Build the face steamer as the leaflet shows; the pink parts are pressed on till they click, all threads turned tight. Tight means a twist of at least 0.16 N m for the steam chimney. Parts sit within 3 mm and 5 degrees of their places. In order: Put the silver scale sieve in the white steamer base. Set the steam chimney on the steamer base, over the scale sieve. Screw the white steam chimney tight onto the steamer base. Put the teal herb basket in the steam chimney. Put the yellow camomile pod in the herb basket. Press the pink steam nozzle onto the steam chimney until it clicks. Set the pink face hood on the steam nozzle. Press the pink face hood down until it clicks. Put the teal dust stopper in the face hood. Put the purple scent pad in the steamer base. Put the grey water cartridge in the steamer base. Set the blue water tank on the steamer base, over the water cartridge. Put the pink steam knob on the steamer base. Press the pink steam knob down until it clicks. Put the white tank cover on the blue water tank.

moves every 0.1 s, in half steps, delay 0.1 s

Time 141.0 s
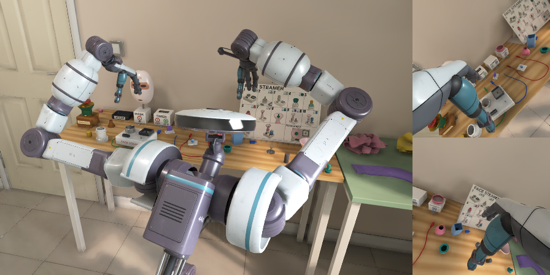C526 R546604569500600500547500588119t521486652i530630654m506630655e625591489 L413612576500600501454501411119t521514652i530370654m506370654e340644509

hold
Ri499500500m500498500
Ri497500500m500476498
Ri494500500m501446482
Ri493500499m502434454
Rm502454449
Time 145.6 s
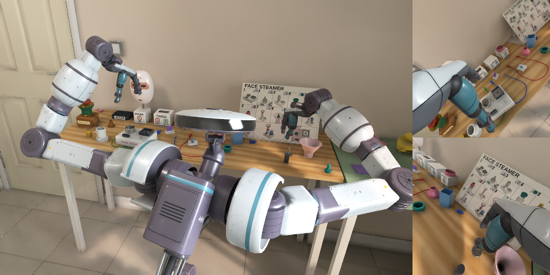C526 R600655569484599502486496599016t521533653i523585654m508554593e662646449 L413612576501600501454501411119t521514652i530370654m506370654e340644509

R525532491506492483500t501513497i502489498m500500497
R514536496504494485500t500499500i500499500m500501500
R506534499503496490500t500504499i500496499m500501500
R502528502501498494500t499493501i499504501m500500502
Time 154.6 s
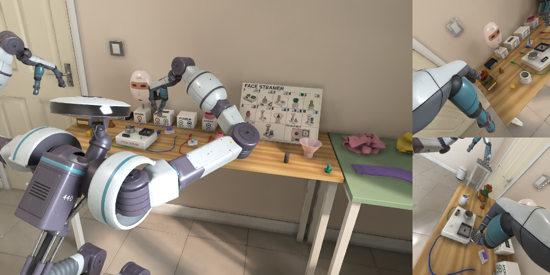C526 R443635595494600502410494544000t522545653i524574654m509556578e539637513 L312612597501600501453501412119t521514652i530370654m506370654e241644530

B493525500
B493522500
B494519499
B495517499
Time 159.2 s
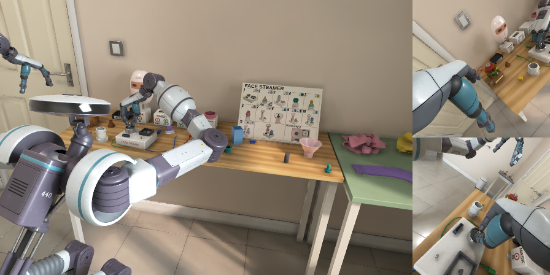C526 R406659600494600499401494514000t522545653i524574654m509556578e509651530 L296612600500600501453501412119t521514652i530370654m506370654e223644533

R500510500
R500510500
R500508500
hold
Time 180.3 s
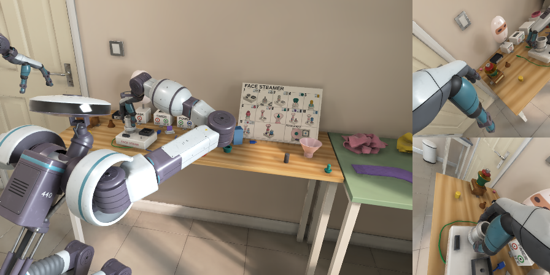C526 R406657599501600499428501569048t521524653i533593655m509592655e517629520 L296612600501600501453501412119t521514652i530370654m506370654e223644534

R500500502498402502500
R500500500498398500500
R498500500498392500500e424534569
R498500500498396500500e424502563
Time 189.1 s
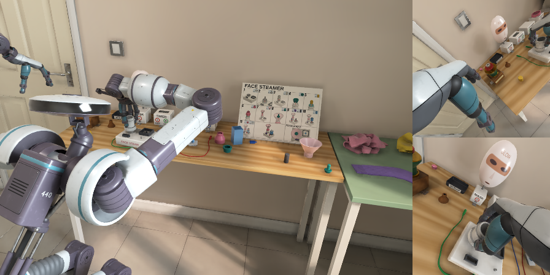C526 R405658599498600499539501592037t521528653i534585654m509586654e504606525 L296612600500600501453501412119t521514652i530370654m506370654e223644533

R500500498499562496500
R500500498499532496500
Re484486504
hold
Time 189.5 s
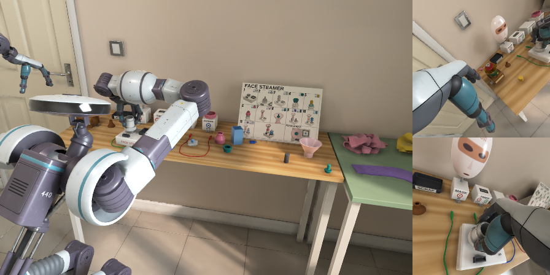C526 R406658599500600500569500572037t521528653i534585654m509586654e492600532 L296613600500600501453501412119t521514652i530370654m506370654e223644534

hold
R502500498t502519496i499490498m500491497
R503500496498498500500t501506499i500497499m500497499
Rt500499500i500501500m500501500
hold
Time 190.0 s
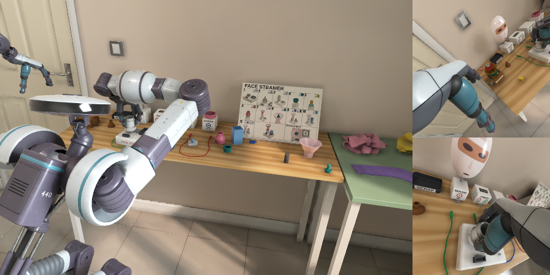C526 R406658599500600500569500572038t522528653i535585655m509586654e492599532 L296612600501600501453501412119t521514652i530370654m506370654e223644533

Rt499499500i499500500
R502502498500494498500i499500500m500501500
R502500498500472498500t499497500i499502500m500503500
R500500500500446500500t499496500i500503500m500504500
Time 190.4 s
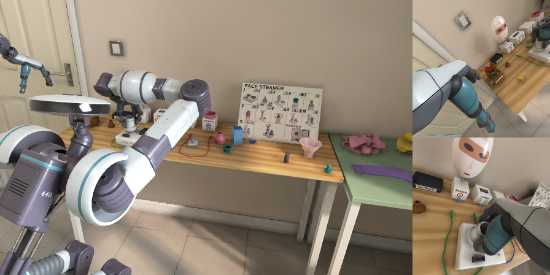C526 R406658599500600500567500575042t522525653i534588655m509588655e492599531 L296612600501600501453501412119t521514652i530370654m506370654e223644533

R502500500500420502500t500497500i500503500e571536460
R502500500500404502500t500500499
R502500500500396502500t500501500m500501500e582564453
R500500500500396502500i500501500
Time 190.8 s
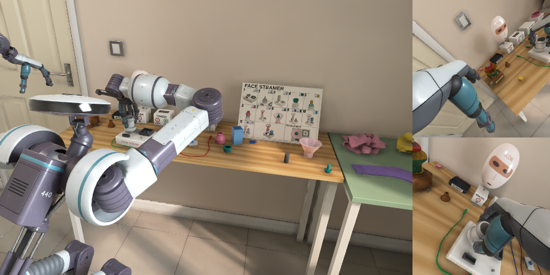C526 R406658599501600499525501597048t521523653i534591655m509591655e504606525 L296612600501600501453501412119t521514652i530370654m506370654e223644533

R500500502500402502500e558570468
R500498502500408502500
R500498502500410502500
R500500500499410504500
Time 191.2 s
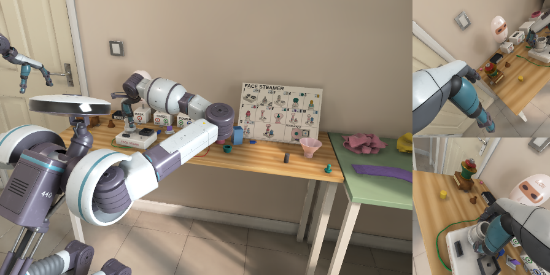C526 R406658599502600500451501587048t521523653i534592655m509592655e516619519 L296612600501600501453501412119t521514652i530370654m506370654e223644533

R502500502499410504500e498568518
R502500502498410502500
R500500500498408500500
R498500500498402500500e449554557
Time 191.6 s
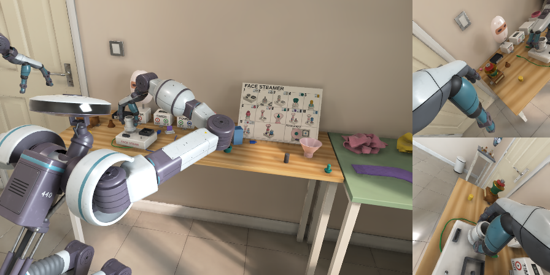C526 R406658599501600500409501542048t521523653i534592655m509592655e516632522 L296612600500600501453501412119t521514652i530370654m506370654e223644534

R498500500498398500500
R498500500498404500500e432526562
R498500500498418500500
R500498500498448500500
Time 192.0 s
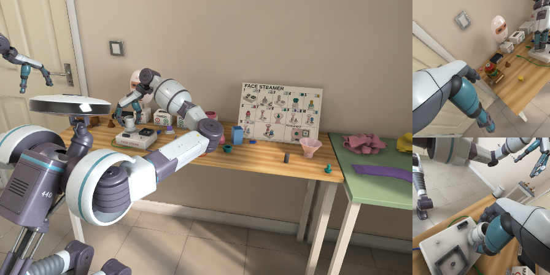C526 R406658599500600500403500477048t521523653i534592655m509592655e505642533 L296613600500600501453501412119t521514652i530370654m506370654e223644534

hold
R500500500
hold
hold
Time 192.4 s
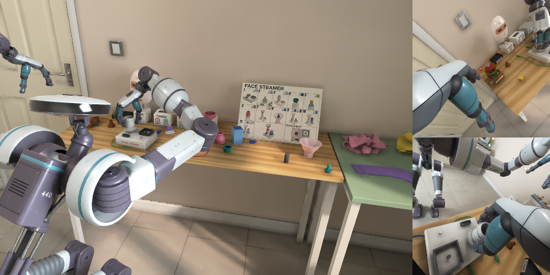C526 R406658599500600500407500462048t521523653i534592655m509592655e499643538 L296612600500600501453501412119t521514652i530370654m506370654e223644534

R498500500t500503500i500496500m500497500
R498500500t500505500i500494500m500495500
Ri500494500m500495500
Rt500499500i500494500m500495500
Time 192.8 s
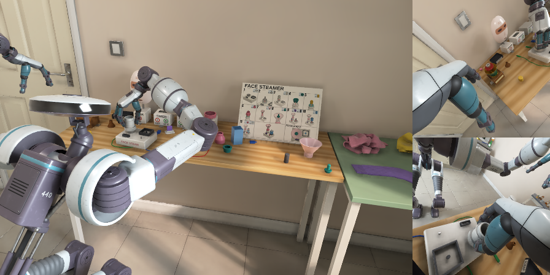C526 R405658599500600499407500462042t521526653i534588655m509588655e499643538 L296612600501600501453501412119t521514652i530370654m506370654e223644534

R498500500i500494500m500499500
R498500500500506500500t501509499i499496499m500496499
R500500502500526500500t502521496i499493498m500493497e522492483
R502500502500550500500t502522495m500492497
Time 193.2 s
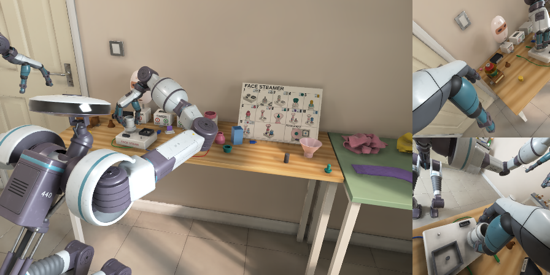C526 R405658599500600499406500465039t521525653i534584655m509586654e499643538 L296612600501600501453501412119t521514652i530370654m506370654e223644534

R500500500502574500500t501519496i499492498m500493498
R500500500502590500500t501518496i498490497m500491497e563472443
R500500500502594500500t501521495i498489497m499490497
R500500500500594502500t502525494i498487497m499488496e551444443
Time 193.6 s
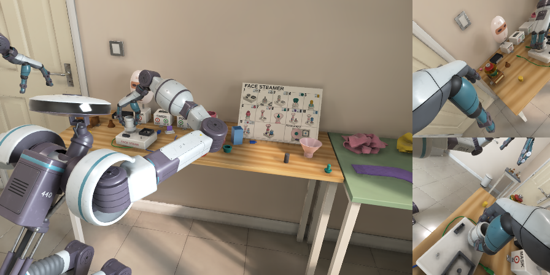C526 R405658599501600499402501518037t521528653i534585655m509586654e509639529 L296612600501600501453501412119t521514652i530370654m506370654e223644533

R500500500502592502500t502526493
R500500500502590502500
R500500500502582500500
R500500502502572500500e498436484
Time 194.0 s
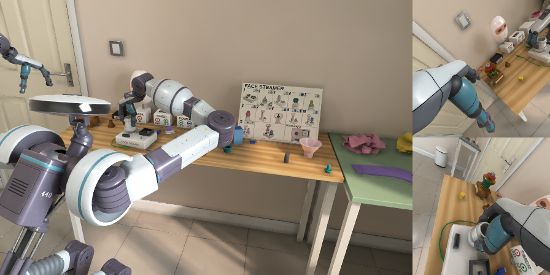C526 R405658599500600499431501572036t521528653i534585655m508586654e517627520 L296612600501600501453501412119t521514652i530370654m506370654e223644533

R500500502502556500500
R500500500500540500500
R502500502500528500500
R502500502500524498500
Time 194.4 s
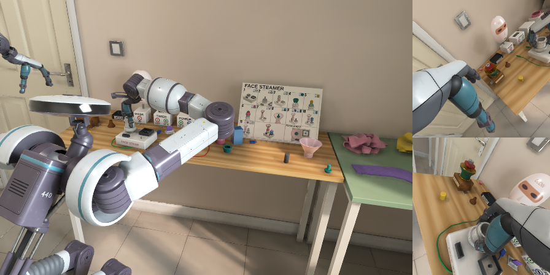C526 R405658599500600499461500592036t520528653i534584655m508586654e516618518 L296612600501600501453501412119t521514652i530370654m506370654e223644534

R500500500500524498500t505526493i498487496m500488496
R500500500500526498500
R502500500500522500500
R502500500500514500500
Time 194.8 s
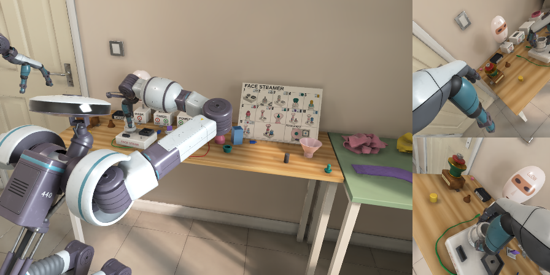C526 R405658599500600500477500597036t519528653i534584654m509586654e514614519 L296612600501600501453501412119t521514652i530370654m506370654e223644534

R502500500500510500500
R502500500500510498500
R502500500500510498500e494486501
R502500500500508500500t507526494m499487496
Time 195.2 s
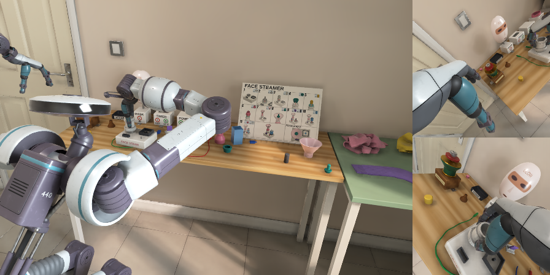C526 R405658599500600500484500599036t519528653i535584654m509586654e513613519 L296612600501600501453501412119t521514652i530370654m506370654e223644534

R502500500500510500500
R502500500500498500500
R500500500
hold
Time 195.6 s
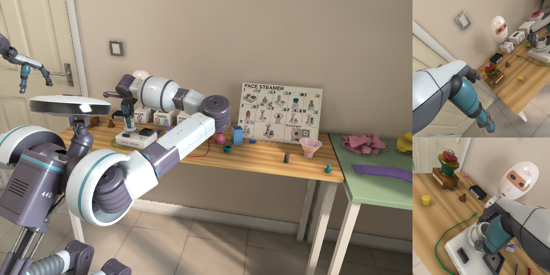C526 R405658599500600500486500599036t520528653i535584654m509586654e512611520 L296612600501600501453501412119t521514652i530370654m506370654e223644534

R500500500500502500500
hold
Rt505519496i498490498m500491497
R500500500500502500500t501505499i499497499m500497499
Rt500499500i500501500m500501500
hold
R500500500500500500500t501500500i500501500m500501500
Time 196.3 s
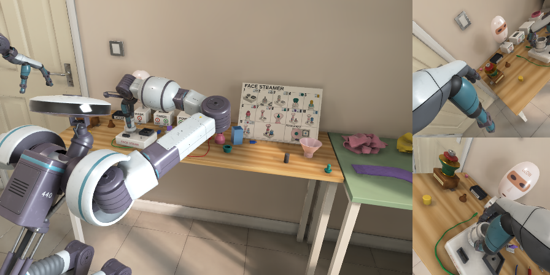C526 R405658599500600500485500599040t520526653i535586655m509587654e512612520 L296612600501600501453501412119t521514652i530370654m506370654e223644534

Rt501500500i500501500
R500498500t501497500i500503500m500503500
R500486500t501494500i500508500m500507500
R500468500t501491500i499511500m500510500
R500444498t501494500
R504430497
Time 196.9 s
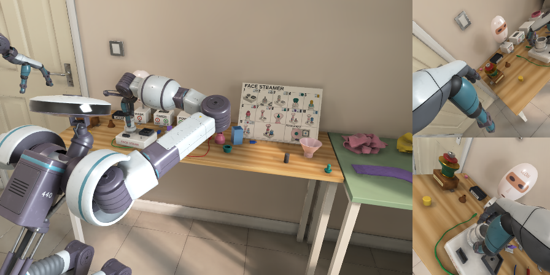C526 R405655599500600500485500599054t521520653i535594655m509595654e512611519 L296612600500600501453501412119t521514652i530370654m506370654e223644534

R514428496e501494496
R529434494e513508490
R555442489e528504470
R577444484500498500500e542498450
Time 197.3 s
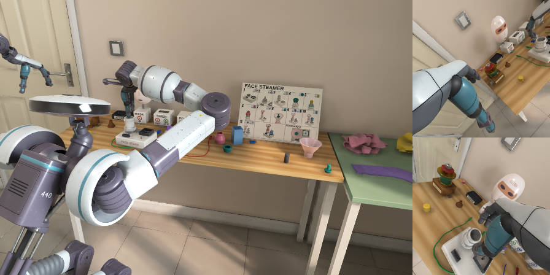C526 R408641598500600500485500599061t522517653i534598655m509598654e512609518 L296612600501600501453501412119t521514652i530370654m506370654e223644534

R594448477e552498435
R603458474e553508432
R609468473e558514424
R614476475500498500500e554520424
